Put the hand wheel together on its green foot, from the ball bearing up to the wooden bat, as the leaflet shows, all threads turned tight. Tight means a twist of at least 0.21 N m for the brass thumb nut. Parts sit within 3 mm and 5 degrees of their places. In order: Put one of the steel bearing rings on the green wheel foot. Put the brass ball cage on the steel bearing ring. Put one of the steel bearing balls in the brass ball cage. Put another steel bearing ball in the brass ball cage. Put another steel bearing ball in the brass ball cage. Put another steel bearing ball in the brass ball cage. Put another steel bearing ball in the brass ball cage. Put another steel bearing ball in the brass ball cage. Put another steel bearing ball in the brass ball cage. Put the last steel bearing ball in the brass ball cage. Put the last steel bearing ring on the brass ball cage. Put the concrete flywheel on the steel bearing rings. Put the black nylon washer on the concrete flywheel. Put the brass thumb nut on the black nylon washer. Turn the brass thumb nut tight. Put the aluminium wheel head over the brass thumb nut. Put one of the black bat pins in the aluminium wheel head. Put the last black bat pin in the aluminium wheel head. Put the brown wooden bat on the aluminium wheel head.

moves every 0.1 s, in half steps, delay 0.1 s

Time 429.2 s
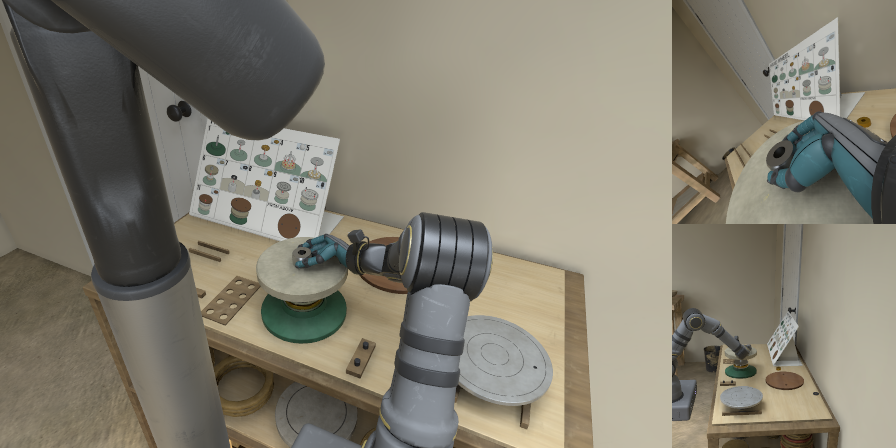C533 R484637419405528487489509599018t507516604i513556605m505539552e532574338

R502510499
R504510499
R504514499
R503518497
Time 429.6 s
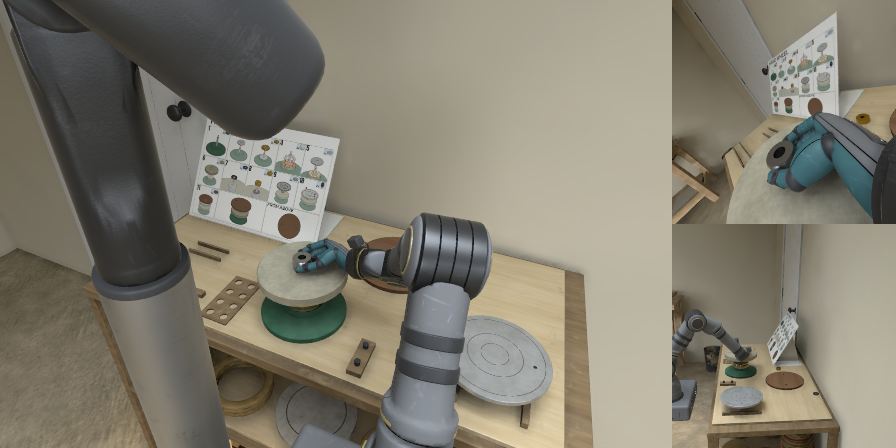C533 R483640419405528487489509599018t506516604i513556605m505539552e532575340

R501526498
R501526498
R502524499
R502516499
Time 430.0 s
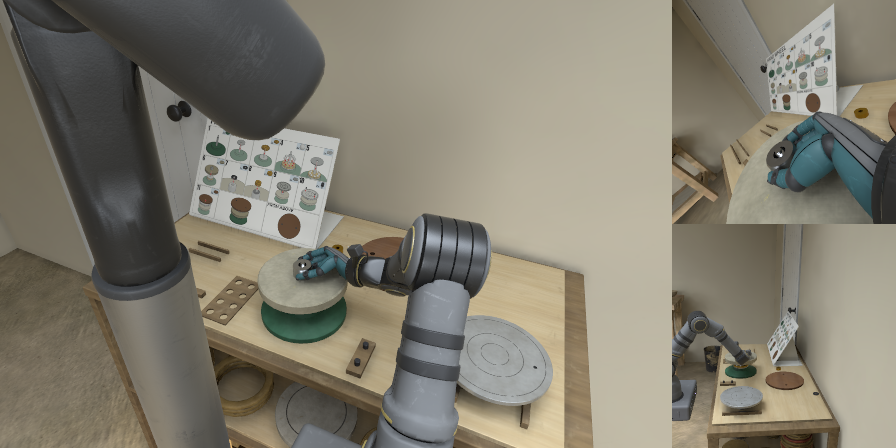C533 R484645419405528487489509599018t506516604i513556605m505539551e533577343

R502510499
R501502498
R501498498
hold
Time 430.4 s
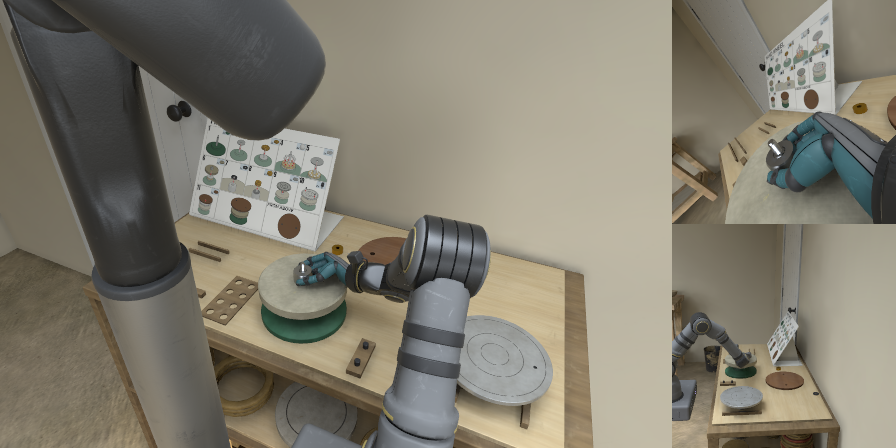C533 R484648419405528487489509599018t507516604i513556605m506539551e534579345

hold
R502492499
hold
hold
hold
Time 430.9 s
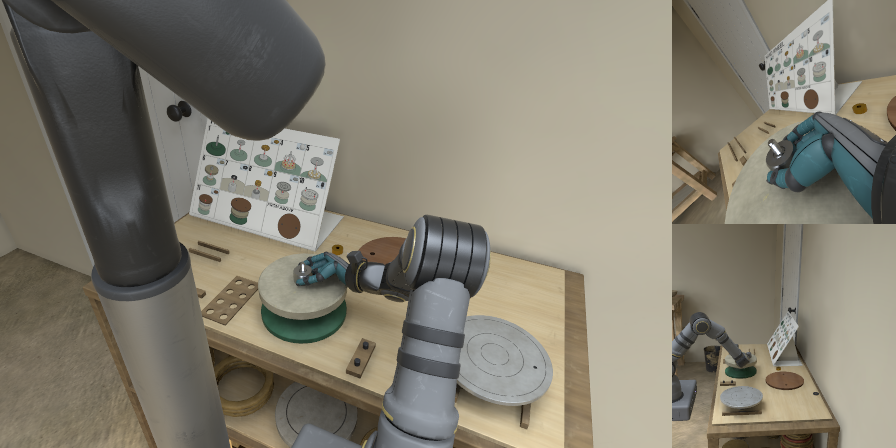C533 R484648419405528487489509599018t507516604i513556605m506539551e534579344

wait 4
R501498498t506527492i504475489m500499501
Rt502508499i501492498m500500501
Rt500499500i500501500
Rt500499500i500501500
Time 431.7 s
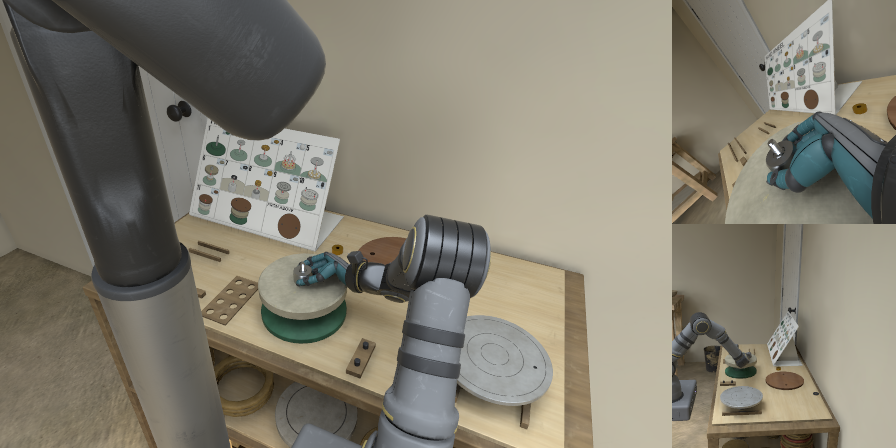C533 R484648419405528487489509599020t506515604i513557605m505539552e534579345

Rt500499500i500501500
Rt501498500i501501500
Rt502496500i500505500m500499502
Rt504492500i500513500m500499504
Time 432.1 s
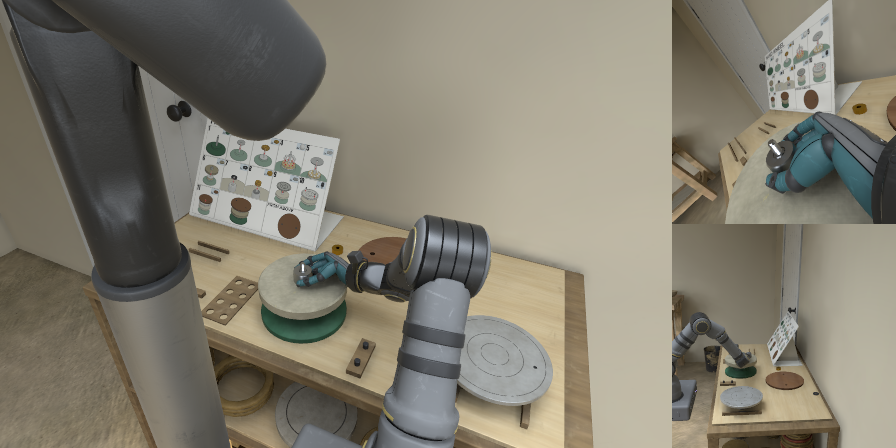C533 R484648419405528487489509599024t507513604i513560605m505539552e534579344

Rt505493500i500513500m500498506
Ri500508500m500498510
Rt503499501m500499508
Rm500500507
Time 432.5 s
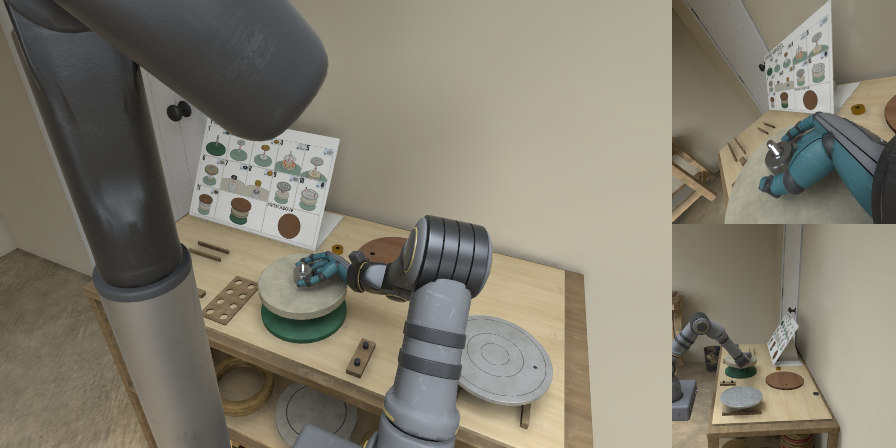C533 R485648419405528487489509599036t512505604i513572605m506536557e534579344

R496502499m499501508
R500504500m499501509
R504504499m499502509
R504494499m500503508
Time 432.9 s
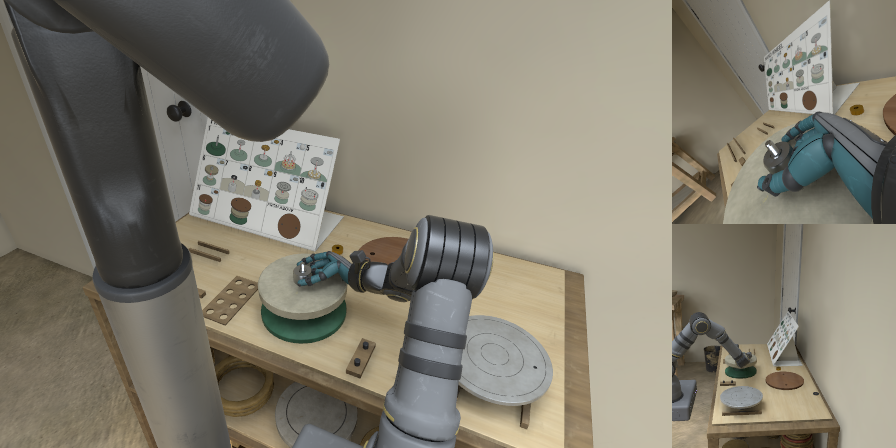C533 R485648419405528487489509599035t513506605i513573605m505535563e534579344

R504478499501500502500
R502456499m500502505
R500440500m500502504
R499436498m500501502
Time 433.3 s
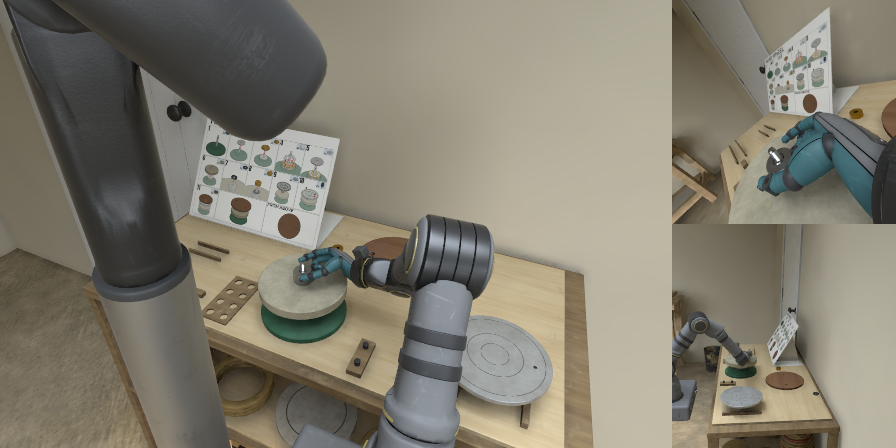C533 R486643419405528487489508599037t513506605i513573605m505538570e534577343

R502446499m500499496
R502466499m500498495
Rm500498494
Rm500499495
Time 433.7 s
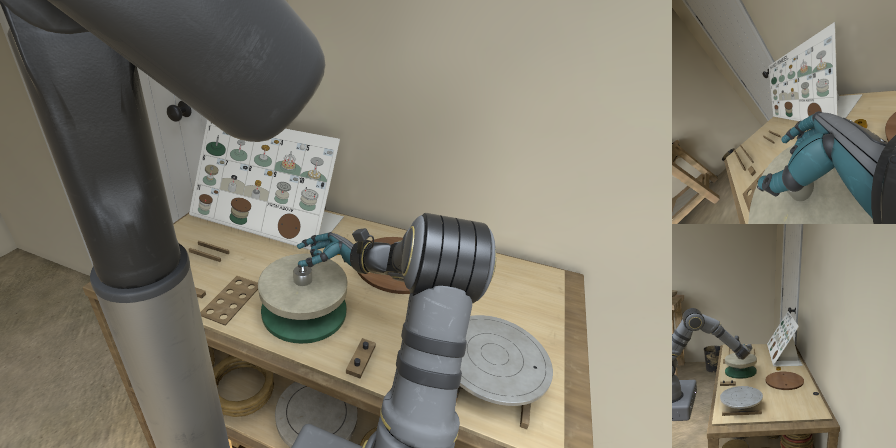C533 R486635419405528487489508599036t513506605i513573605m505537567e532574338

hold
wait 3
R502500501
hold
R501500502
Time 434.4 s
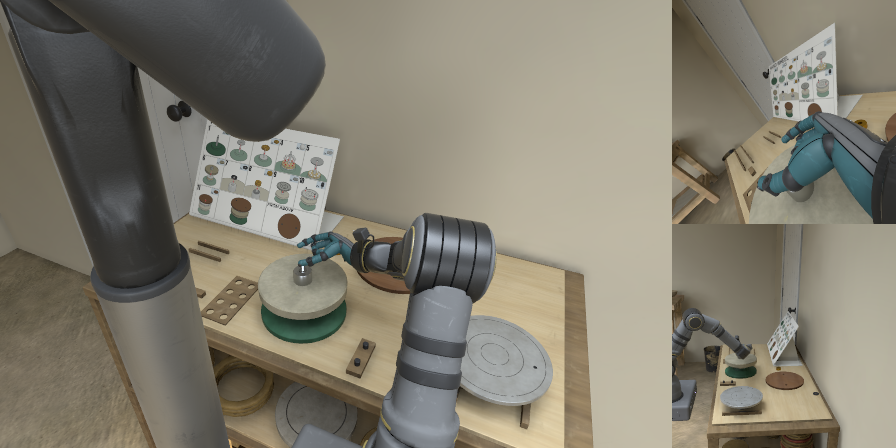C533 R486635419405528487489508599036t513506605i513573605m505536563e532574337

R501500502
hold
hold
R504496501
R511486503499502496500
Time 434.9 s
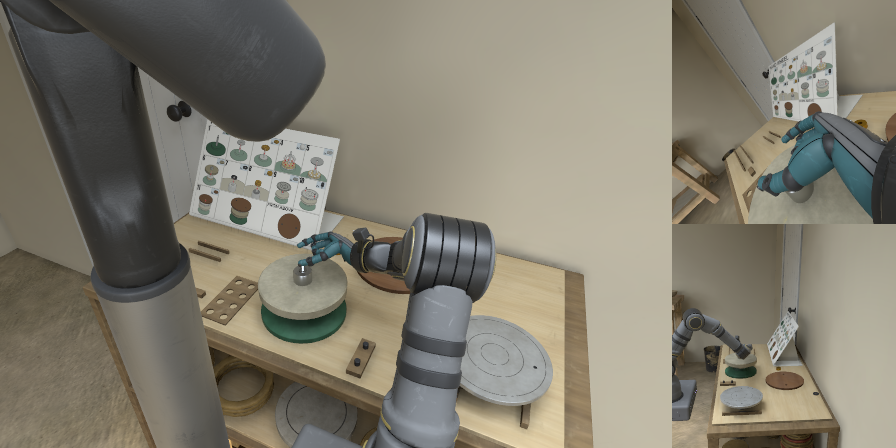C533 R486635419405528487489508599036t513506605i513573605m505536563e532574338

R522476510500504492500
R546484522503512482500
R571502535505518474500
R590516544505522467500
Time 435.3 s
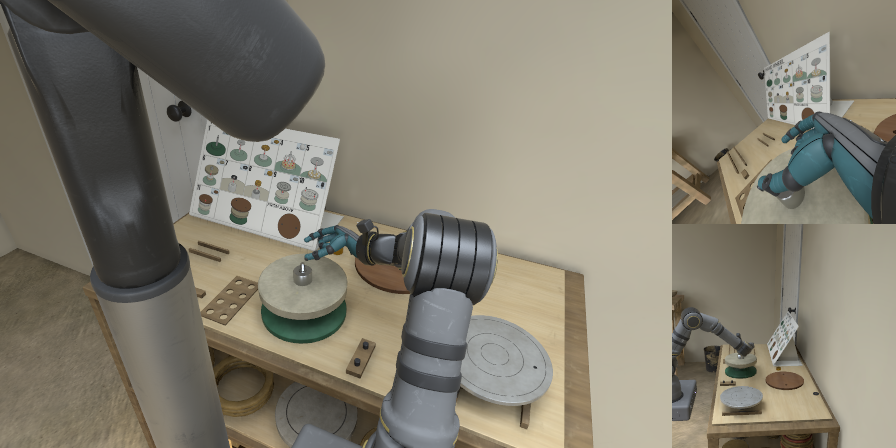C533 R491633422406534491494508599036t513506605i513573605m505536563e532573336

R596522548506524463500
R598522550505526461500
R598522550505526461500
R598522550505526461500
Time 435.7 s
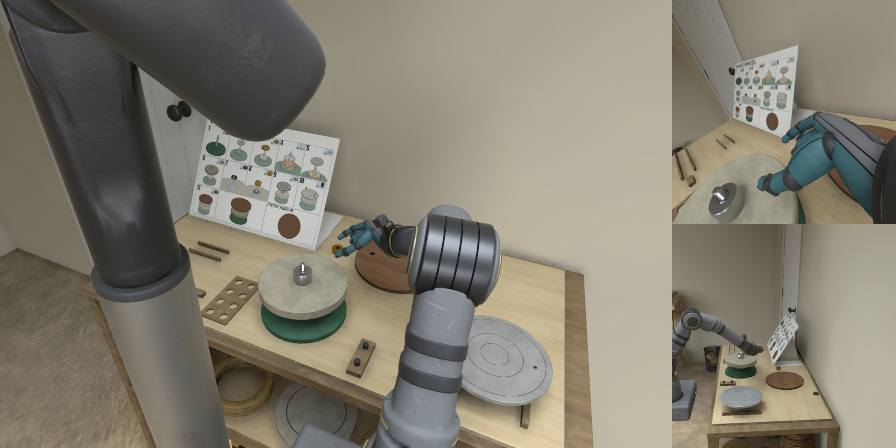C533 R508637431416554506510505599036t513506605i513573605m505536563e533573336

R598524550506526463500
R597522550507526462500
R598524550507526460500
R597522550507526460500
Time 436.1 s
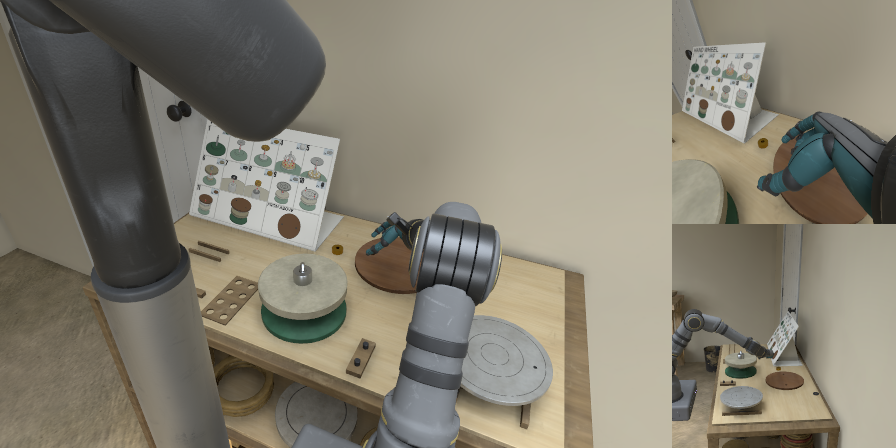C533 R526642440432571520525498597036t513506605i513573605m505536563e534574338

R597524550505526461500
R597524550505526461500
R597526550505526461500
R595526551507526460500
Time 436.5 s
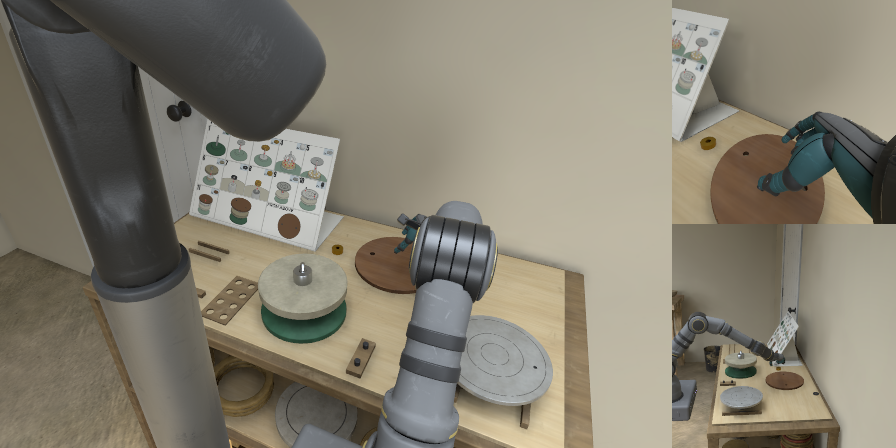C533 R543647449455584530538487592036t513506605i513573605m505536563e535577342

R595526551507526460500
R595526551507526460500
R595526553505526461500
R595526553505526461500
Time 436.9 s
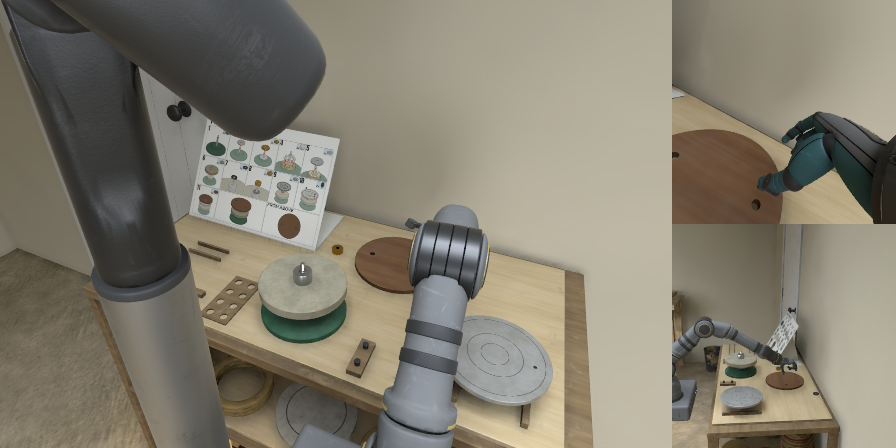C533 R561652458481590538547474584036t513506605i513573605m505536563e536583349

R595528553507526462500
R595530553507526462500
R597530552507526462500
R588524549506524463500
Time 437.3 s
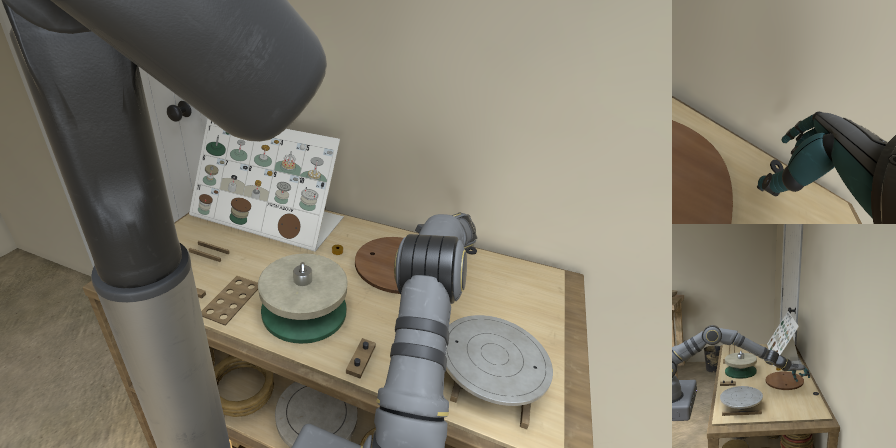C533 R580657467508591542552461575036t513506605i513573605m505536563e534594358

R574516545507520467500
R551510539505514474500
R533510532504510480500
R514512519
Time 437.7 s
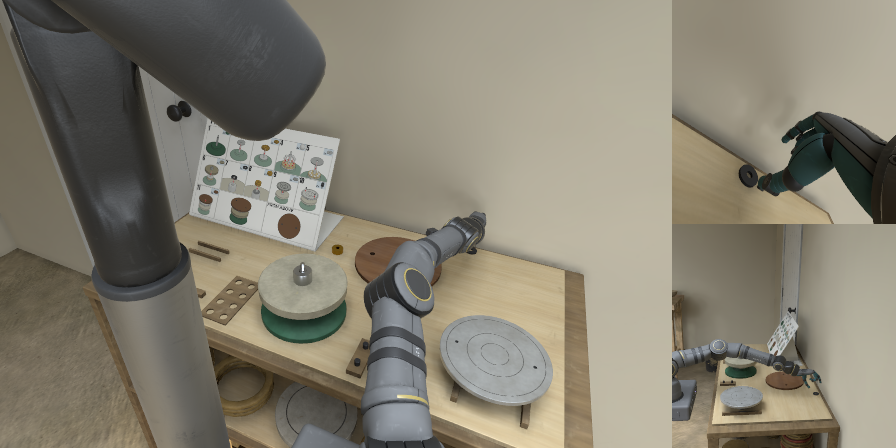C533 R593659474529586542552449568036t513506605i513573605m505536563e527618369

hold
R502502501
hold
hold
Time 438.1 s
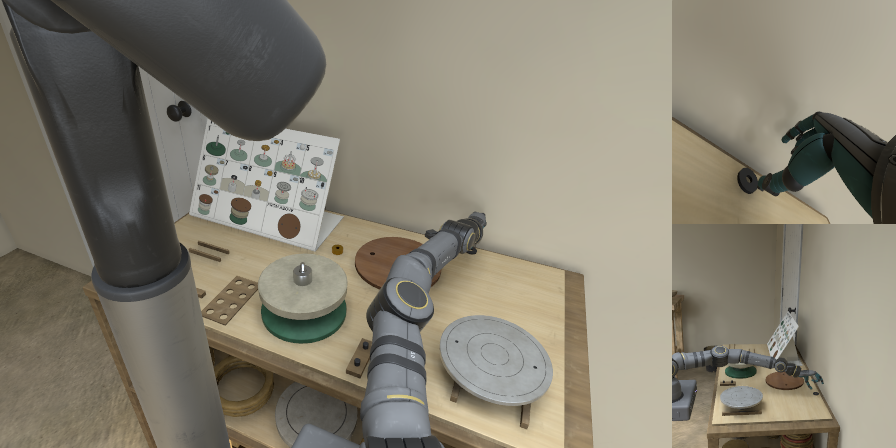C533 R594661476533585542552447567036t513506605i513573605m505536563e528626370

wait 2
Rt513507501i500508499m500500505
Rt535525495i503525493m499509526
Rt545546481i506534487m498545542
Rt532559467i507533483m499582523
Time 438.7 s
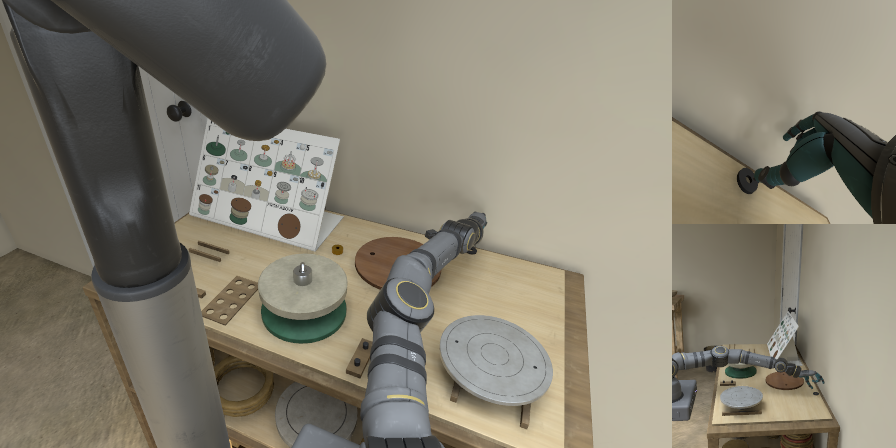C533 R595661476533585542552447567033t528513606i513582604m505536572e528626370

Rt498561461i507522484m500581495
Rt486541472i504522483m501550480
Rt489516489i503512492m501520489
Rt498499502i500503500m501511494
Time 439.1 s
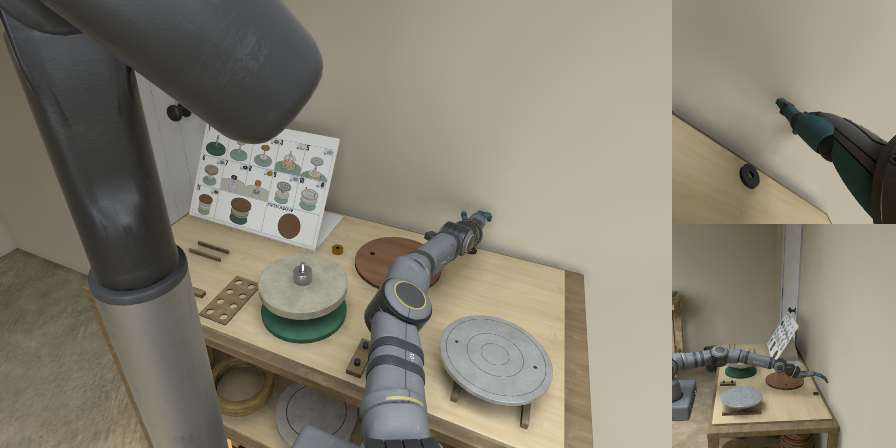C533 R594662475533585542552447567009t555582564i517605594m503604604e527626370

Rt497488509i497481511m500481502
Rt489477511i496455513m502444487
Rt479467507i498444507m503437466
Rt473464497i500454500m502458458
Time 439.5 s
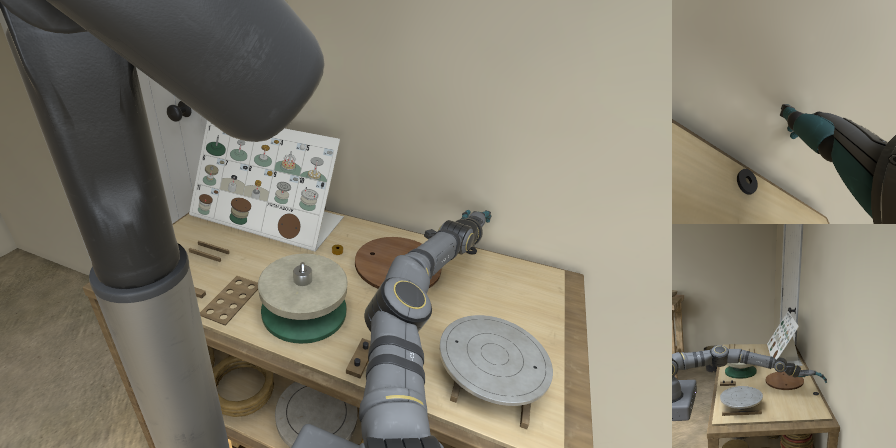C533 R594661476533584543552446566000t546575572i514586605m503579605e528626370

Rt480474495i501476497
Rt488486496
Rt495496497m500499496
R499502498t499499499
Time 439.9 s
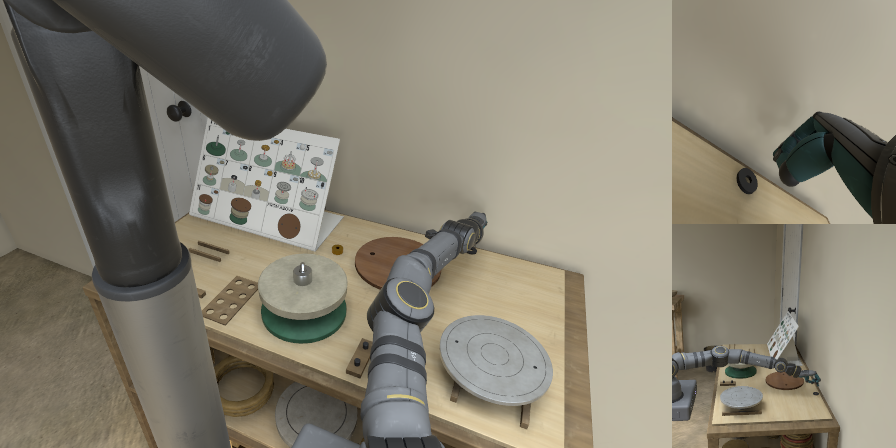C533 R595661476533585542552447567000t521540570i514543606m505537564e529626370

R498520499t499499499i500498499
R495540497500502500500t499499499
R495550497t499499499
R495546497t499499499i500499500
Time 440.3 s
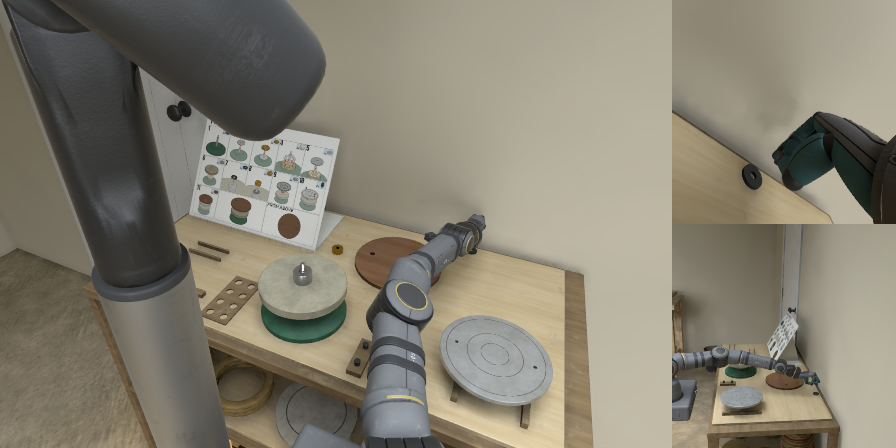C533 R594664476533585542552447567000t519538569i514540604m505537562e528628370

R497528497i500498500
Ri500499500
hold
Ri500501500
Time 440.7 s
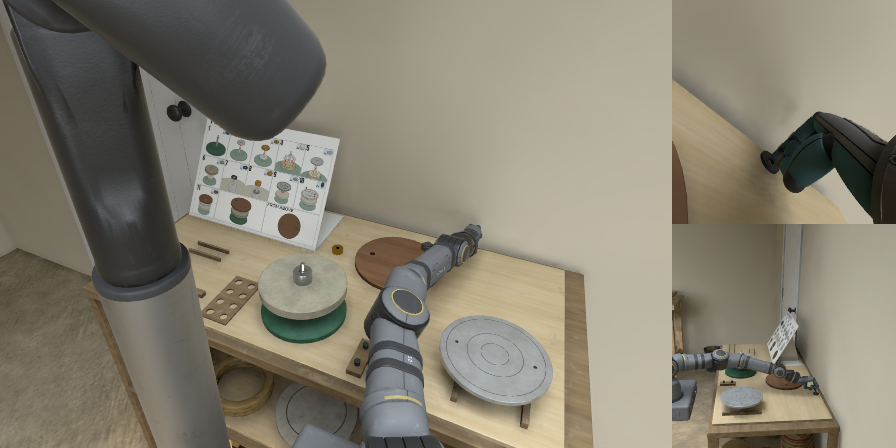C533 R593670475533585542552447567000t518537568i515539604m505536562e527631370

hold
hold
R502502499
R502504501i500501500
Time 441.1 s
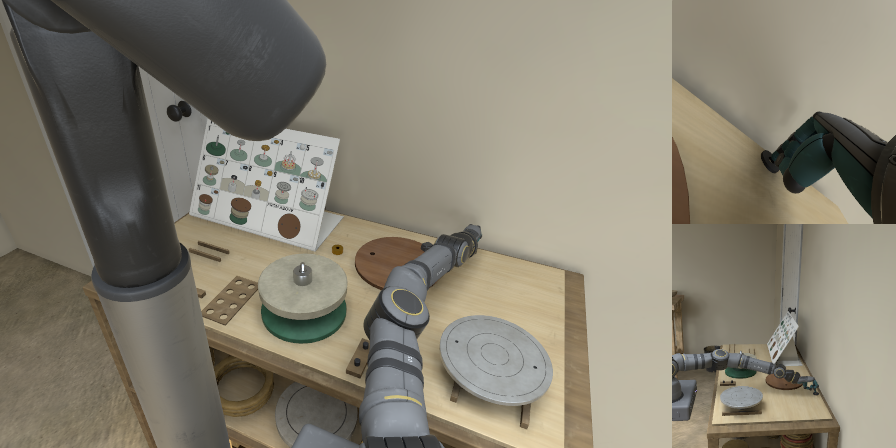C533 R593670475533585542552447567000t518537567i515538604m505536562e527631370

R502508501502500499500
R502508501i500501500
R502508499i500501500
R502508499
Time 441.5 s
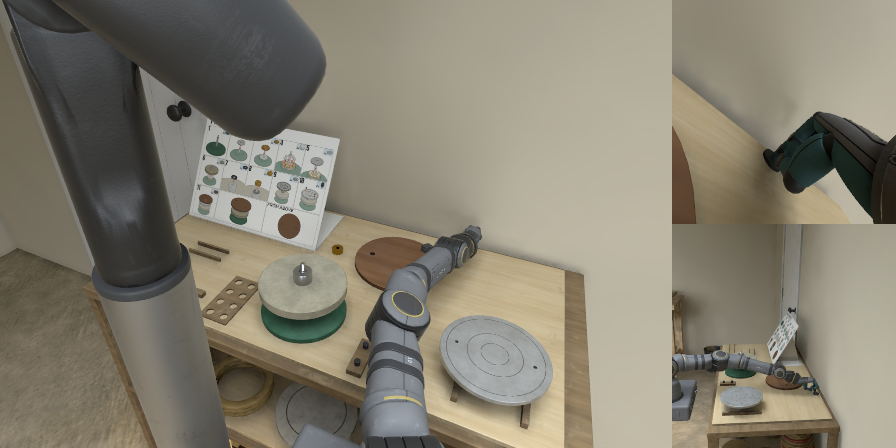C533 R593671476533584542552446566000t518537567i515538604m505536562e528632370

R500508500500498500500
R502500499500500500500
R500498500i499502501
hold
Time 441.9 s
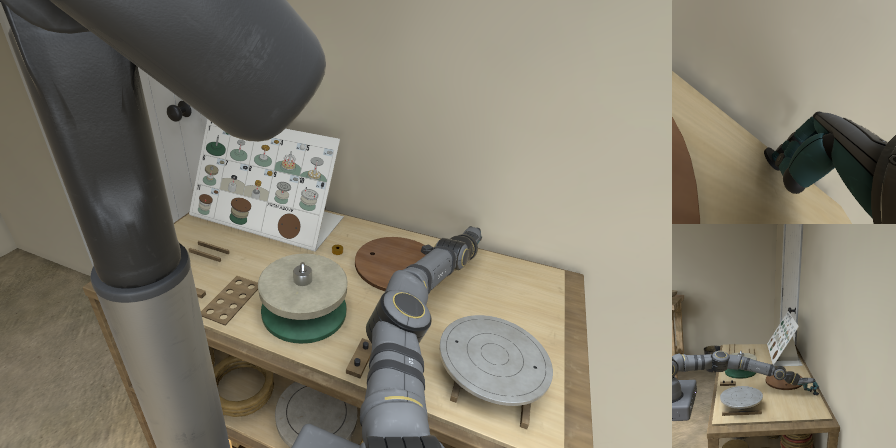C533 R594672476533584543552446566000t518537567i515538604m505536562e528633370

Ri499503501
Ri499504501
hold
hold
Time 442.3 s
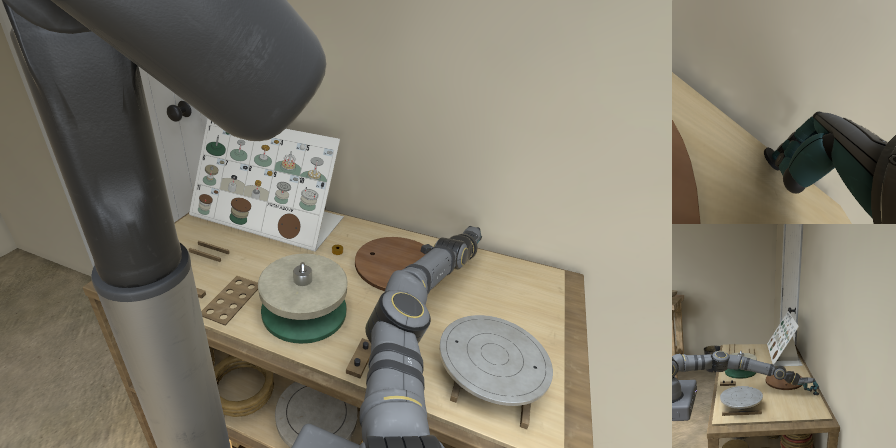C533 R594672476533584543552446566000t518537567i514540605m505536562e528633370

R498496486i500502501
R496496472i500502501
R487500458i500501500
R475502453i500499500
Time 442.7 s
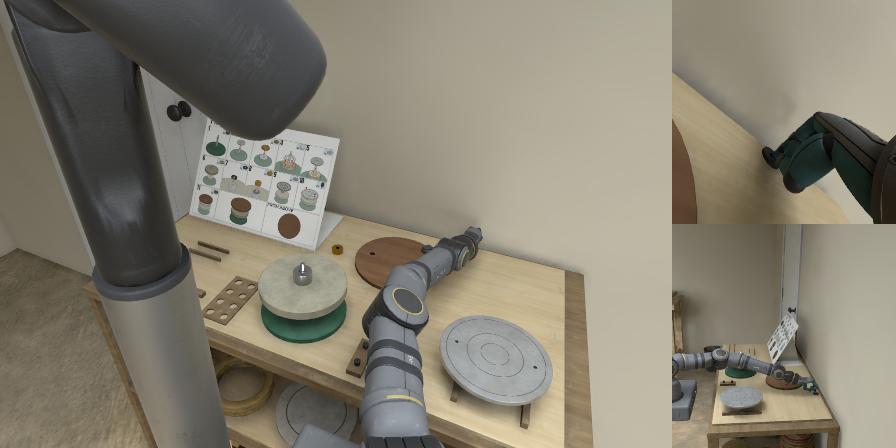C533 R594671474534584543552445566000t518537567i514541605m505536562e526628370

R467502453498498501500
R465500454
R471500452
R474500449
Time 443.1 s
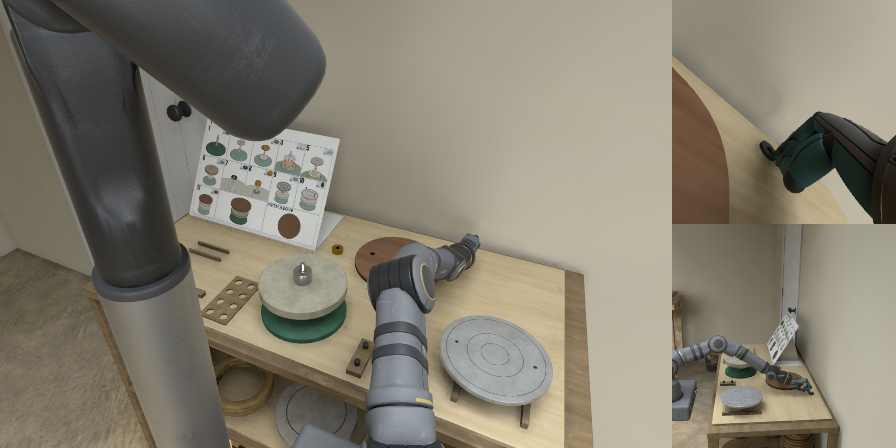C533 R589671466534584543551445566000t518537567i514541605m505536562e527610367

R476500449
R479500450
R481500458
R486498467
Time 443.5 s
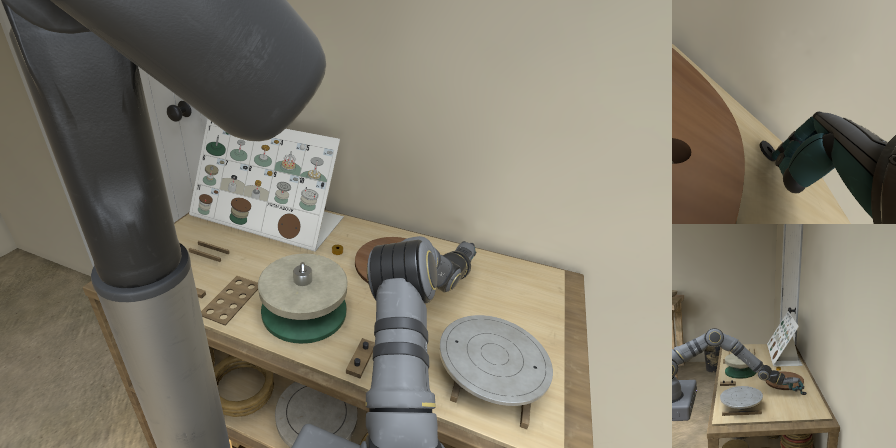C533 R585671457534584543551445566000t518537567i514541605m505536562e526600363

R492488480
R497472490
R501450498
R502432499
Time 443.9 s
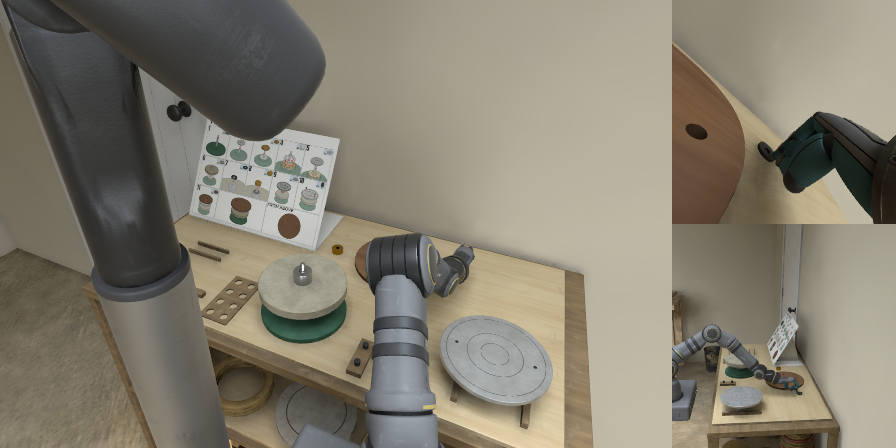C533 R582670453533584543552446566000t518537567i515540605m505536562e525595361

R502428499
R502432499
R502454499
hold
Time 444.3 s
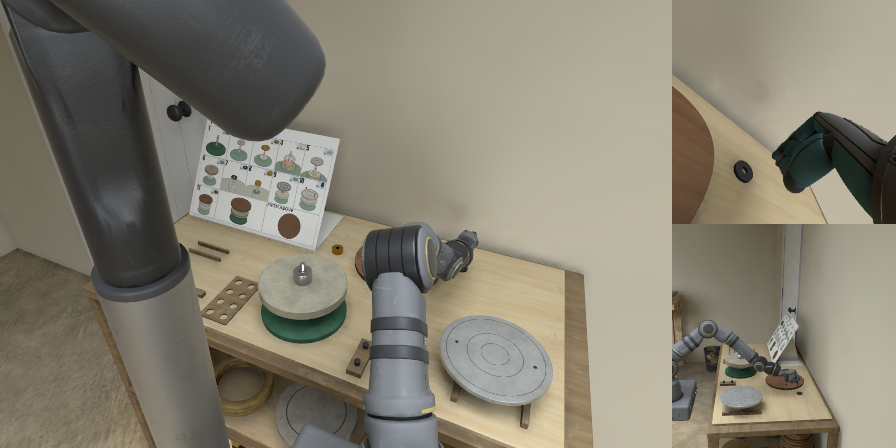C533 R582658453533584543552446566000t518537567i515540605m505536562e523590357

hold
hold
hold
Rt500500507i499507502
Rt498493525i498523504
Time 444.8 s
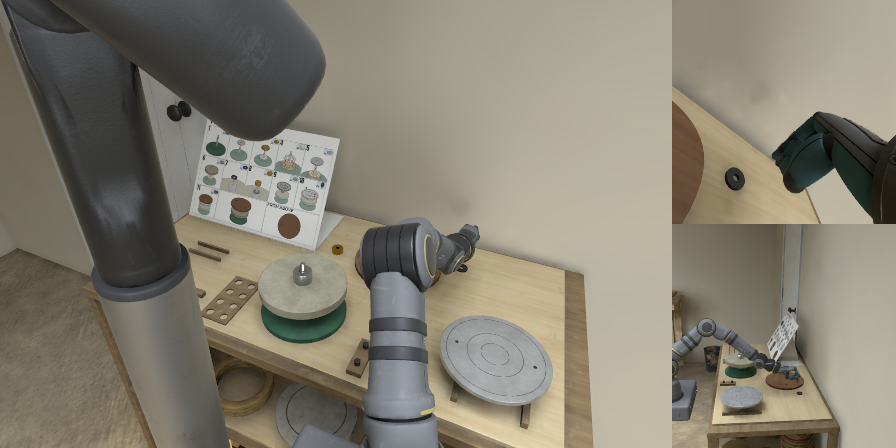C533 R583655453533584543552446566000t518537568i514541605m505536562e522589356

Rt496472535i498538501
Rt496457527i500539497
Rt497462512i500528495
Rt498476501
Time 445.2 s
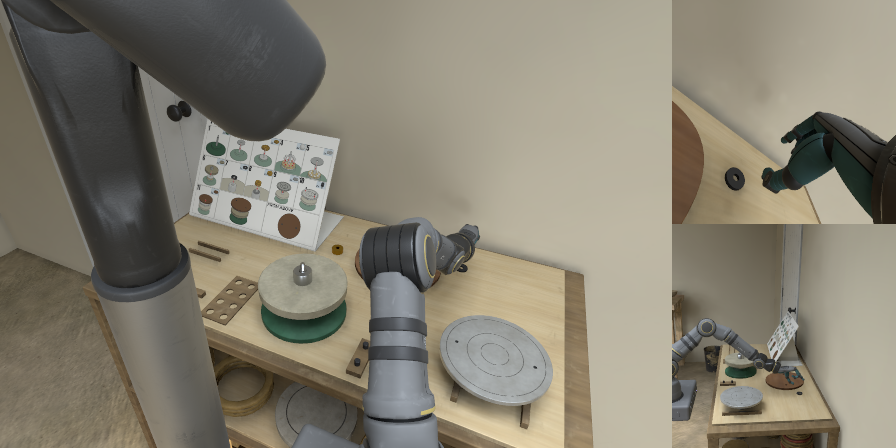C533 R583655453533584543552446566038t514506604i513578607m505536562e522589356

Rt499489499
hold
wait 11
R501502502498502507500t500507501i500496500
R503504503494504516500t500511498i500491494
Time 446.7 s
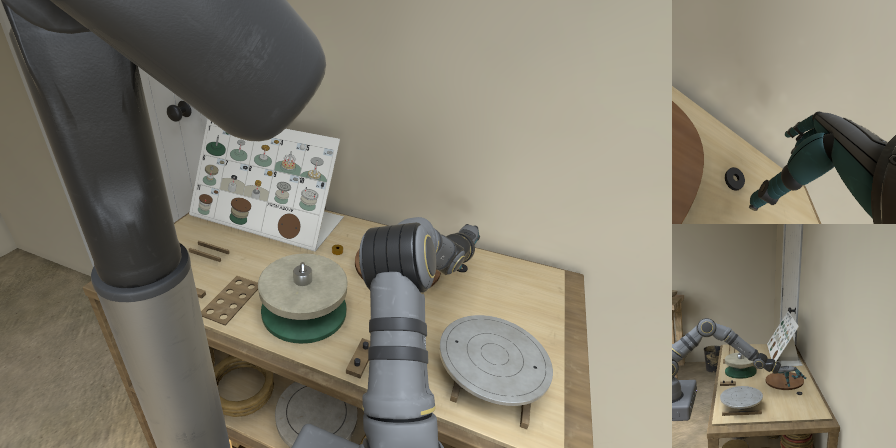C533 R583655453533584543552446566058t512490603i513585605m505536562e522589356

R506508507489508526500t500514492i500490490
R506510507487512533500t500512488i500492488
R503510510486512538500t500510489i500492490
R502510512487512541500t500503498i500499499
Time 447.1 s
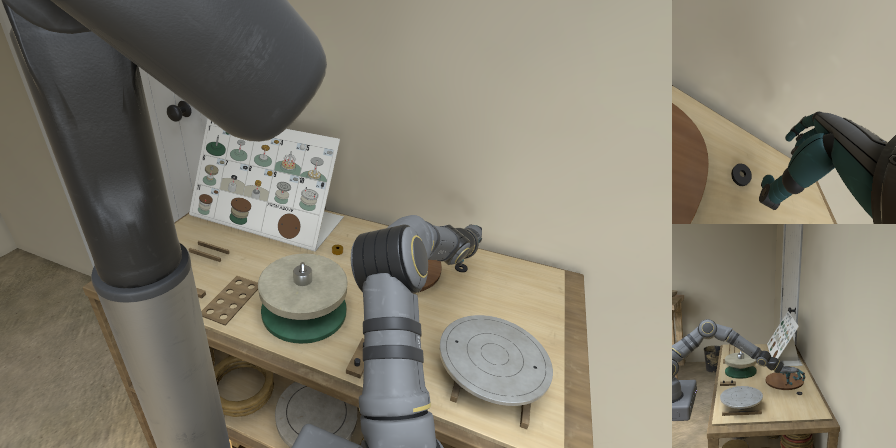C533 R583657453521591536563459566034t513507595i513572595m505536562e520591358

R503510511485514542500t500509499i501491498m500500498
R505512509484514543500t500502498i500498498m501500500
R505512509484514538500t500500497i500499497m500500501
R506512507487512533500t500499498i500501499m500500501
